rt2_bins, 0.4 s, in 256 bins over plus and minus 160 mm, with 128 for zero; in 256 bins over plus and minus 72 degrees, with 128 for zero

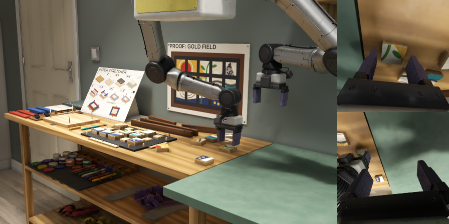R 290 -171 218, 0 0 -100, 0 -100 0, 94. L 262 -15 45, 0 0 -100, 3 100 0, 62. Base. Camera -960 -847 446, 71 68 -19, 69 -72 0

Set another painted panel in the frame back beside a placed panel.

0 128 128 128 128 128 128 0 127 128 108 128 128 128 195 128 128 128
